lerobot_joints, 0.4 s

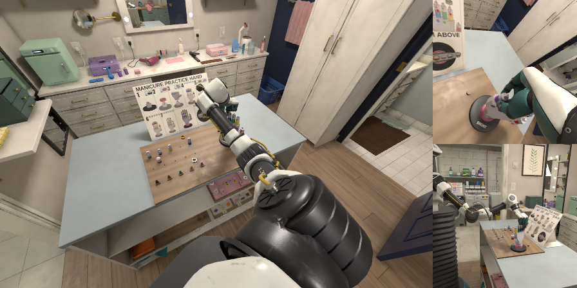R joints 31 38 76 -3 -94 64, 470 -609 172, -1 -3 -100, 16 -99 3, 5, tips 16 33 124, 16 59 125, 7 46 62, -10 43 55, -22 42 51. Torso joints 375. Base. Head -48 46. Camera 56 -66 677, 45 -51 -73, -74 -67 1
{"j1.pos": 31.2, "j2.pos": 38.4, "j3.pos": 76.1, "j4.pos": -2.7, "j5.pos": -94.4, "j6.pos": 63.8, "grip.pos": 5, "thumb_x.pos": 15.7, "thumb_y.pos": 32.6, "thumb_z.pos": 123.9, "index_x.pos": 15.6, "index_y.pos": 59.3, "index_z.pos": 125.5, "middle_x.pos": 6.7, "middle_y.pos": 45.6, "middle_z.pos": 62.0, "ring_x.pos": -10.2, "ring_y.pos": 42.9, "ring_z.pos": 55.4, "little_x.pos": -22.1, "little_y.pos": 42.0, "little_z.pos": 50.5, "t1.pos": 375.4, "forward.pos": 0.0, "left.pos": 0.0, "turn_left.pos": 0.0, "pan.pos": -47.9, "tilt.pos": 45.8}

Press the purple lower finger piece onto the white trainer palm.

{"j1.pos": 30.3, "j2.pos": 37.9, "j3.pos": 74.7, "j4.pos": -2.8, "j5.pos": -92.5, "j6.pos": 64.5, "grip.pos": 0, "thumb_x.pos": 17.6, "thumb_y.pos": 52.9, "thumb_z.pos": 116.8, "index_x.pos": 19.8, "index_y.pos": 38.3, "index_z.pos": 116.5, "middle_x.pos": 6.7, "middle_y.pos": 45.6, "middle_z.pos": 63.0, "ring_x.pos": -10.3, "ring_y.pos": 43.0, "ring_z.pos": 55.0, "little_x.pos": -21.7, "little_y.pos": 42.0, "little_z.pos": 50.6, "t1.pos": 375.2, "forward.pos": 0.1, "left.pos": 0.1, "turn_left.pos": 0.0, "pan.pos": -47.7, "tilt.pos": 45.8}
